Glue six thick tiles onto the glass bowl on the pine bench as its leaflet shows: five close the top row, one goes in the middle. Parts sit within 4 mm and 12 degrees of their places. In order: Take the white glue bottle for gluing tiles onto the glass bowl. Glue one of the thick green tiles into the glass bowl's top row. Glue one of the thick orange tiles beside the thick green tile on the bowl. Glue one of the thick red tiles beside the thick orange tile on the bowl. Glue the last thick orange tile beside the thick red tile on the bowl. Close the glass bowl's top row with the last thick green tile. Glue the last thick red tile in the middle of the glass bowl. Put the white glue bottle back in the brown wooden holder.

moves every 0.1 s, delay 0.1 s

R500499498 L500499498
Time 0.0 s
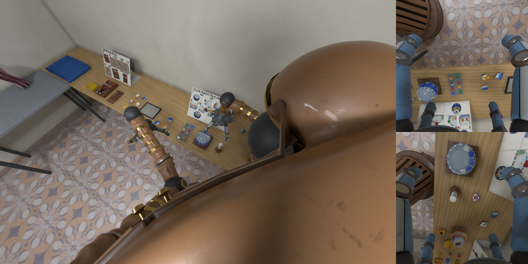C563 R537708368497600501590502543195t500390679i609500679m500609679r391500679e619641301 L421707345502600503402502480195t500610679i610500679m500390679r390500679e476657258 E465562

B500501498
B500502491
B499504482
B499506473
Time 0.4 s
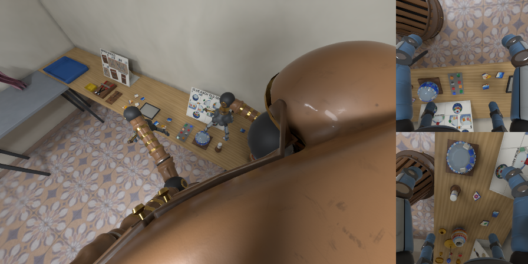C563 R537708368497600501590502543195t500390679i609500679m500609679r391500679e619641302 L421707345502600503402503480195t500610679i610500679m500390679r390500679e476657258 E465562

L500499498 B498508465
B498509457
B498511450
B498513443
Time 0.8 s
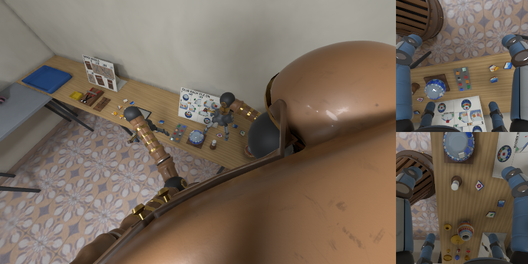C563 R537708368497600501590502543195t500390679i609500679m500609679r391500679e618641304 L421707345502600503402502480195t500610679i610500679m500390679r390500679e476657258 E465562

B498515437
B498516431
B497516427
B497517424
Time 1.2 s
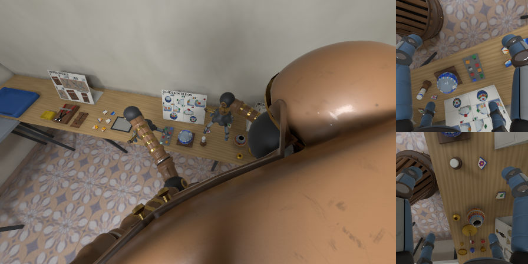C563 R537708368497600501590502543195t500390679i609500679m500609679r391500679e618641305 L421707345502600503402502480195t500610679i610500679m500390679r390500679e476657258 E465562

B497518421
B498518419
B498518419
B497518420
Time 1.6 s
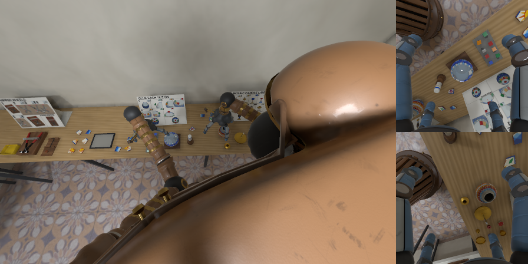C563 R537708368497600501590502543195t500390679i609500679m500609679r391500679e619641301 L421707346502600503402502480195t500610679i610500679m500390679r390500679e476657259 E465562

B497518422
B498517424
B498516427
B497515432
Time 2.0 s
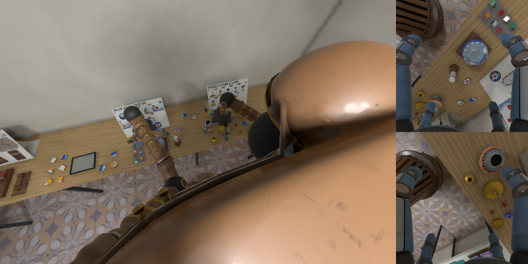C563 R537708368497600501590502543195t500390679i609500679m500609679r391500679e618641305 L421707346502600503402502480195t500610679i610500679m500390679r390500679e476657259 E465562

B497514438
B498513443
B499511450
R499499499 B499509458
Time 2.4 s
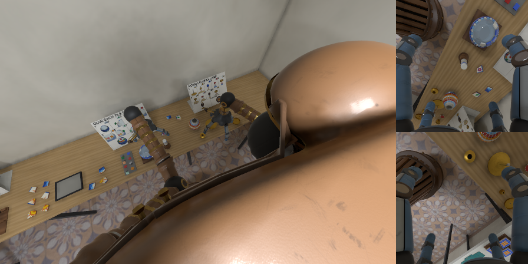C563 R537708368497600501590502543195t500390679i609500679m500609679r391500679e618641304 L421707346502600503402502480195t500610679i610500679m500390679r390500679e476657259 E465562

B498508466
B498506474
B499504483
B500502492
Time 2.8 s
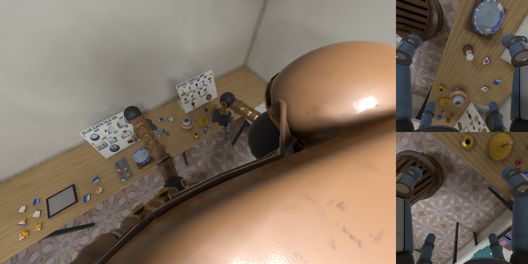C563 R537708368497600501590502543195t500390679i609500679m500609679r391500679e619641302 L421707346502600503402502480195t500610679i610500679m500390679r390500679e476657259 E465562

hold
hold
hold
hold
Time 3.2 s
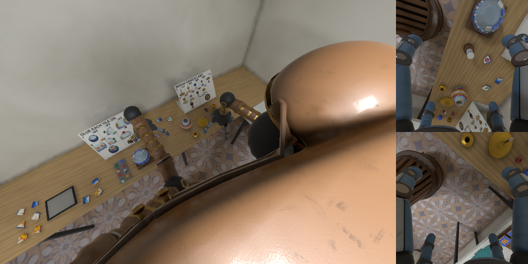C563 R537708368497600501590502543195t500390679i609500679m500609679r391500679e619641302 L421707346502600503402502480195t500610679i610500679m500390679r390500679e476657259 E465562

hold
E504500
E522498
E552495
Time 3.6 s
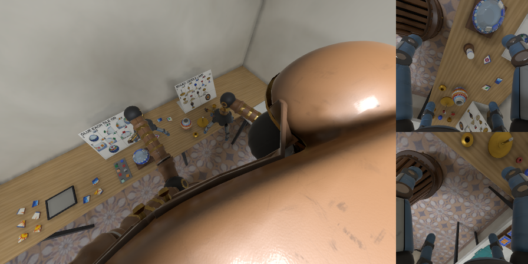C563 R538708368497600501591502542195t500390679i609500679m500609679r391500679e620641300 L422707346502600503402502481195t500610679i610500679m500390679r390500679e476657259 E466562

E586492
E614489
E630488
E631488
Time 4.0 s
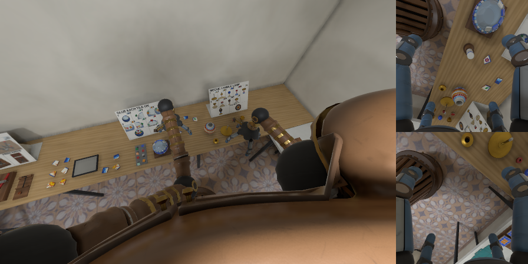C561 R577708350498600501599502513195t500390679i609500679m500609679r391500679e635641261 L459707364503600502401502511195t500610679i610500679m500390679r390500679e485658264 E483561

E616489
E588492
E552495
hold
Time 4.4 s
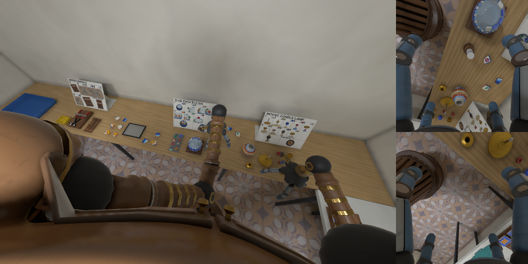C558 R628709291499600503591502459195t500390679i609500679m500609679r391500679e630642185 L535708365503600500421502562195t500610679i610500679m500390679r390500679e505659267 E515558

hold
hold
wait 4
Li507500497r493500497
Li519500491r481500491
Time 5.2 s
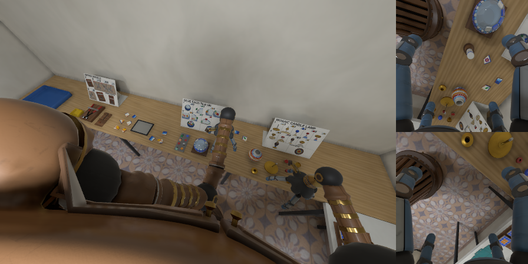C558 R631709284499600503589502454195t500390679i609500679m500609679r391500679e627642179 L542708363503600500425502566195t500610679i610500679m500390679r390500679e507659266 E518557

Li525500487r475500487
Li522500487r478500487
Li516500489r484500489
Li511500491r489500491
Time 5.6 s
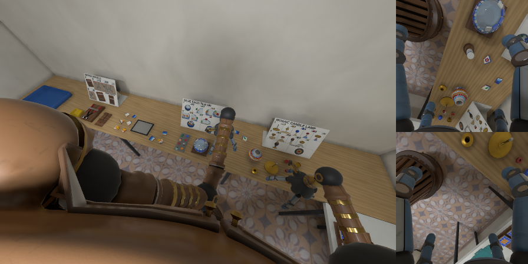C558 R631709284499600503589502454195t500390679i609500679m500609679r391500679e627642179 L542708363503600500425502566195t500610679i633500667m500390679r367500667e507659266 E518557

Li508500494r492500494
Li505500496r495500496
Ri501500500r499500500
Ri507500497r493500497
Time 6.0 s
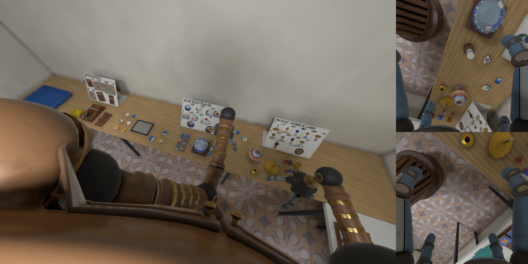C558 R631709284499600503589502454195t500390679i609500679m500609679r391500679e627642179 L542708363503600500425502566195t500610679i646500657m500390679r354500657e507659266 E518557

Ri517500492r483500492 Li503500498r497500498
Ri526500486r474500486
Ri529500482r471500482 Li502500498r498500498
Ri520500486r480500486 Li501500499r499500499
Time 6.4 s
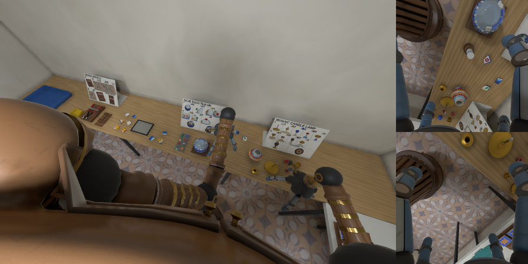C558 R631709284499600503589502454195t500390679i621500674m500609679r379500674e627642179 L542708363503600500425502566195t500610679i644500659m500390679r355500659e507659266 E518557

Ri511500491r489500491
hold
hold
R486501511504497499500t500503500m500497500 L492499500498494499500t500496500m500504500
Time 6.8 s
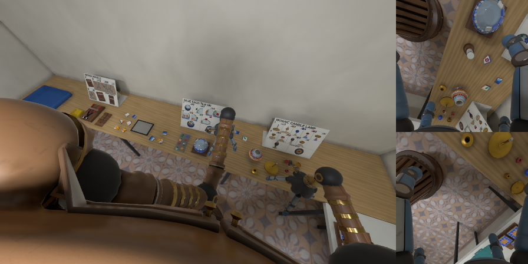C558 R631709284499600503589502454195t500390679i645500658m500609679r355500658e627642179 L542708363503600500425502566195t500610679i646500657m500390679r354500657e507659266 E518557

R473503523507494499500t500509500m500491500e495509508 L485499500495488497500t500491500m500509500
R465503529509493498500t500512500m500488500e494510510 L482499501494485496500t500488500m500512500
R463504532510492498500t500510500m500489500e493511510 L481499501493484496500t500490500m500511500
R462505532511492498500t500507500m500489500e492512510 L480499500493483496500t500493500m500511500
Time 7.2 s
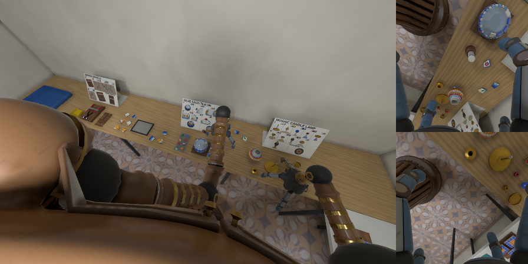C558 R623710291500600509591504459186t500397679i646500657m500603679r354500657e625646182 L538708363506600496417507556186t500603679i646500657m500397679r354500657e508658268 E518557

R462504532511492498500t500505500m500489500e492512511 L480500500493483496500t500495500m500511500
R463504531511492498500t500505500m500489500e492511512 L481499500493484496500t500495500m500511500
R463505532512492499500t500506500m500489500e492511512 L480499500493484496500t500494500m500511500
R463505532512492499500t500507500m500489500e491512513 L480500500493483496500t500493500m500511500
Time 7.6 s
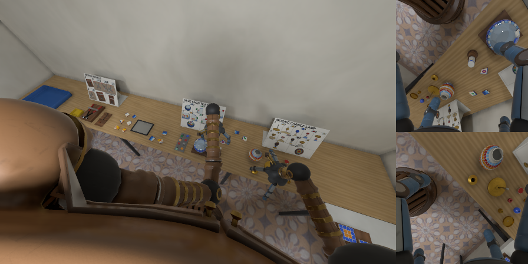C558 R606713308501596526596507473159t500408679i646500657m500587679r354500657e622651187 L530708364516598488406519528159t500592679i646500657m500413679r354500657e511656270 E518557

R463504532511492498500t500508500m500489500e491512515 L480499500493483496500t500492500m500512500
R463505532511492498500t500508500m500489500e490511516 L479499500493484497500t500492500m500512500
R462505532511492499500t500508500m500489500e489512516 L480500500493484497500t500492500m500512500
R463505532512492499500t500508500m500488500e489512516 L480500501493483496500t500492500m500512500
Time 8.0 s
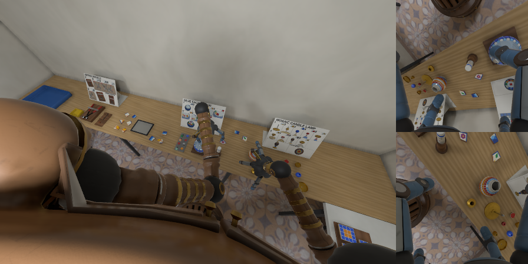C558 R590715323499591541599508486137t500417679i646500657m500574679r354500657e618656194 L522708364526595483404526501136t500582679i646500657m500427679r354500657e514653273 E518557

R463505532512491498500t500508500m500488500e488512517 L480499500493483496500t500492500m500512500
R463506532511492498500t500508500m500488500e487512518 L480499499493484496500t500492500m500512500e511488515
R463506532511492498500t500509500m500488500e486511518 L480500500493484496500t500490500m500512500e515483518
R464506532512492498500t500511500m500487500e485511518 L481500500493484496500t500489500m500512500e515481520
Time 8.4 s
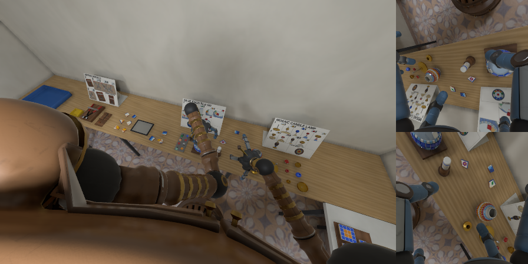C558 R576717336495584554600507499116t500426679i646500657m500562679r354500657e613662201 L515708364535592481408531477115t500574679i646500657m500439679r354500657e518649278 E518557

R464507532512492499500t500512500m500487500e484511518 L481499500493484497500t500488500m500513496e513482521
R464507531511492499500t500512500m500487500e482511519 L480499500493483497500t500488500m500513491e511483522
R466507529510492498500t500513500m500494500e482511519 L480499500493483496500t500487500m500511489e508483524
R472507524509494499500t500513499m500494499e484509516 L480500499493484496500t500487499m500511488e506484525
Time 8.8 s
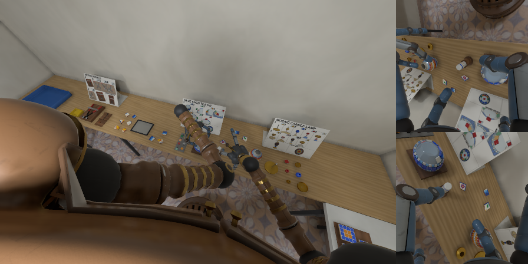C558 R558721353489574567599503513083t500442679i646500657m500545679r354500657e606667209 L506708364547586482421532448081t500558679i646500657m500457675r354500657e524641286 E518557

R479506517507496499500t500513500m500496500e488506511 L480500499493484497500t500487493m500511492e504485525
R489503509504497499500t500509500m500498500e493503506 L480499499493484497500t500487488m500511496e502485526
Rt500502499i497500502m500493498r503500502e498501502 L481499499493484497500t500489487e501484528
Rt500502500i500500501m500499500r500500501 L481500499493483496500t500489490e502477534
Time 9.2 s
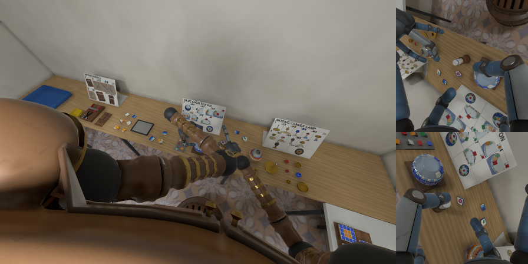C558 R549723361485567573598499520062t500457679i646500657m500539679r354500657e601669214 L499708364556581486439530426050t500540672i646500657m500471664r354500657e527634296 E518557

Rm500498499 L481500500493483496500t500491495e501470541
Rt500506499i498500502m500496499r502500502 L480500500493484497500t500493498e498467544
Rt500502500i501500500m500501500r499500500 L480500499492484497500t500495500e494466545
Rt500501500i501500500m500499500r499500500 L480499499492484497500t500503502m500502499e489466546
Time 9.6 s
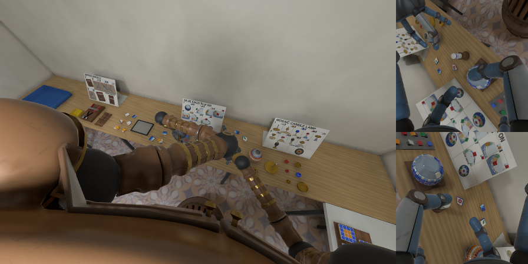C558 R549723361485567573598500521056t500460679i645500658m500536678r355500658e600669214 L491708365564576494463524410034t500528663i646500657m500475663r354500657e527622313 E518557

Rt500501501m500503501 L481499499493484497500t500506501i496500504m500505497r504500504e486473539
Rt500501500 L481499499493484497500t500503499i500500501m500500499r500500501e485486528
L481499499493484497500t500495499m500499501e484494521
Ri501500499r499500499 L481500498493484496500t500495498m500501500e483495520
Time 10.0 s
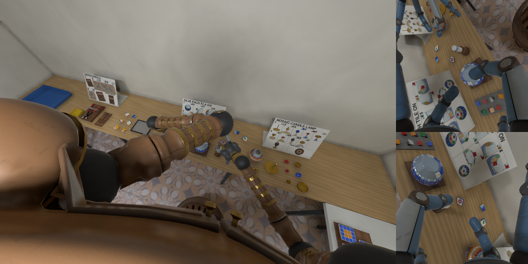C558 R550723361485567573598500521055t500462679i646500658m500536678r354500658e601669214 L484708364569573502485516403034t500531664i645500659m500477662r355500659e521611329 E518557

L481500499493483496500t500498500i501500499m500499501r499500499
Ri502500498 L481500499493483496500t500498500
Rr498500498 L481500499493484496500i502500498
L481500499493484496500r498500498
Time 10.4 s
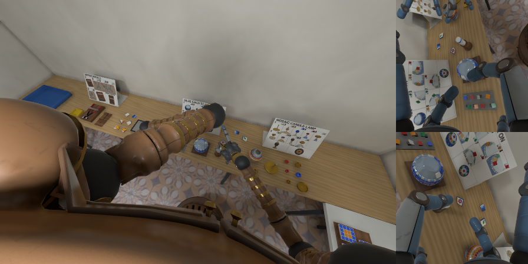C558 R550723361485567573598500521055t500462679i644500659m500537679r356500659e601669214 L475708365571569514515504401031t500527663i644500659m500476663r356500659e514609338 E518557

L482499499493483497500
L482500498493483497500e482491518
L482500499493484496500r497500497
L482500499493484496500
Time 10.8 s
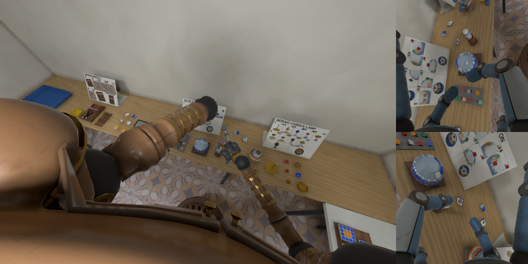C558 R550723361485567573598500521055t500462679i644500659m500537679r356500659e601669214 L467708365570567525539492408029t500525663i644500659m500476663r356500660e506606346 E518557

L482499499493483496500
L482500498494483496500
L482500499494484497500
L482500499493484497500e481490514
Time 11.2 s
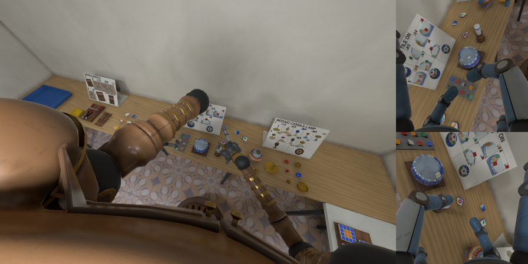C558 R550723361485567573598500521055t500462679i644500659m500537679r356500659e601669214 L460708365567565534558481421029t500525663i644500659m500476663r356500660e497604352 E518557

L483500499493483496500e479489514
L483500499493483496500e482490512
L483500499494484497500e489496506
L486501498495487497500e493499504
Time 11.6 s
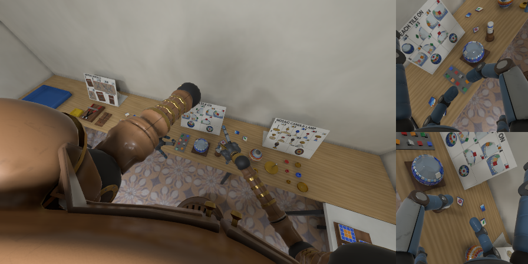C558 R550723361485567573598499521055t500462679i644500659m500537679r356500659e601669214 L452708366560566545576469444029t500525663i644500659m500476663r356500660e488600358 E518557

L491502498496491498500
L495501499498495499500
hold
hold
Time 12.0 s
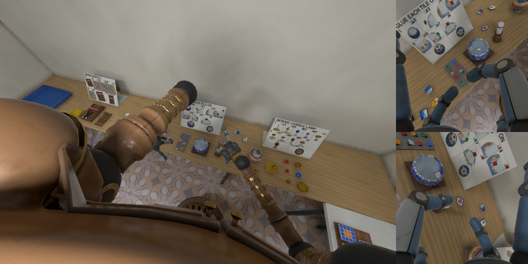C558 R550723361485567573598499521055t500462679i644500659m500537679r356500659e601669214 L447709366556567550583463458029t500525663i644500659m500476663r356500660e485600359 E518557

hold
hold
hold
R500499498 L500499498
hold
R500499498 L500499498
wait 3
R500503499e499504502 L500503499e501502500
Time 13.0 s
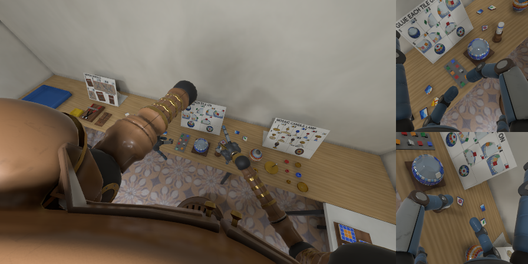C558 R550723361485567573598499521055t500462679i644500659m500537679r356500659e601669214 L447709366555567550583463457029t500525663i644500659m500476663r356500660e485600359 E518557

R500510499e499511502 L500510499e501508500
R499517499e499518501 L500517499e501516500
R499522499e499521501 L500522499e500521500
R500525499e498522501 L500525499e500523499
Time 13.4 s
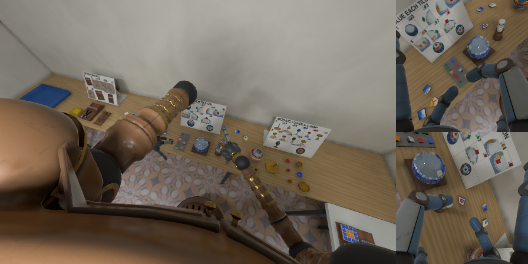C558 R550723361485567573598499521055t500462679i644500659m500537679r356500659e601668214 L447709366555567550583463457029t500525663i644500659m500476663r356500660e485598359 E518557

R500523499e498521501 L500523498e500522499
R500519498e499520501 L500519498e501519500
R500519498e499520501 L499518498e501518500
R500519499e499520501 L499519499e501518500
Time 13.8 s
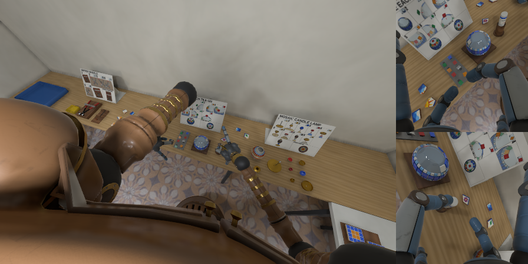C558 R550725361485567573598499521055t500462679i644500659m500537679r356500659e601668214 L447711366556567550583463457029t500525663i644500659m500476663r356500660e485600359 E518557

R499518499e499520502 L500518499e501518500
R500517499e499520501 L500518499e502517500
R500518499e499520501 L500518499e501518500
R500518499e500520502 L500518499e501518500
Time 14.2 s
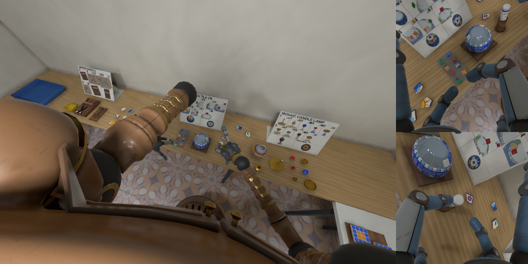C558 R550725361485567573598499521055t500462679i644500659m500537679r356500659e601669214 L447711366555567550583463457029t500525663i644500659m500476663r356500660e485601359 E518557

R500514499e501520502 L500514499e502515501
R500508499e501515501 L500508499e502509501
hold
hold
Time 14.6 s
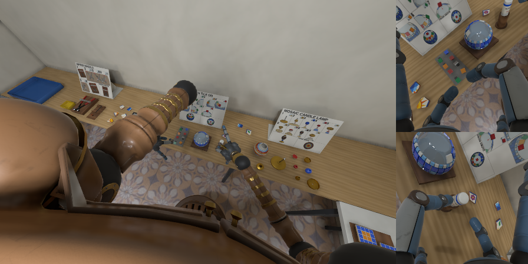C558 R550723361485567573598499521055t500462679i644500659m500537679r356500659e601669214 L447709366555567550583463458029t500525663i644500659m500476663r356500660e485599359 E518557

hold
hold
hold
R496507508
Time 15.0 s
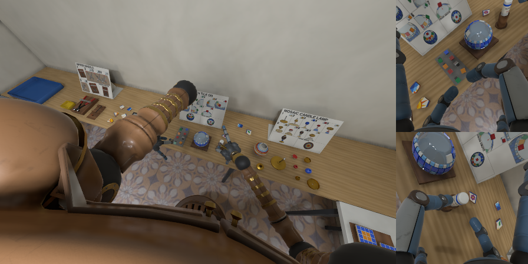C558 R550723361485567573598499521055t500462679i644500659m500537679r356500659e601669214 L447709366555567550583463457029t500525663i644500659m500476663r356500660e485599360 E518557

R493515517
R492518519500501501500
R494516517
R496511512e486505512
